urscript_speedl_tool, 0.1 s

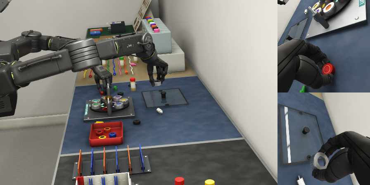R 34 490 1719, 0 100 0, 62 0 79, 29, tips 13 18 105, 21 60 105, 6 59 105, -8 36 47, -18 35 43. L -202 590 1974, 0 100 0, -68 0 73, 18, tips 13 -24 104, 20 -56 105, 5 -54 104, -8 -34 53, -18 -33 48. Base. Camera 604, -2 29 96, 100 7 0

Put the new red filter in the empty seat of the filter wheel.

speedl(in_tool([0.000, 0.000, 0.000, 0.00, 0.00, 0.00]), a=5) # right
rq_move(213) # right
set_thumb([0.000, 0.000, 0.000]) # right
set_index([0.000, 0.000, 0.000]) # right
set_middle([0.000, 0.000, 0.000]) # right
set_ring([0.000, 0.000, 0.000]) # right
set_little([0.000, 0.000, 0.000]) # right
speedl(in_tool([-0.002, 0.002, -0.040, 0.00, 0.00, 0.00]), a=5) # left
rq_move(244) # left
set_thumb([0.000, 0.000, 0.000]) # left
set_index([0.000, 0.000, 0.000]) # left
set_middle([0.000, 0.000, 0.000]) # left
set_ring([0.000, 0.001, -0.010]) # left
set_little([0.000, 0.000, 0.000]) # left
set_base([0.000, 0.000, 0.00])
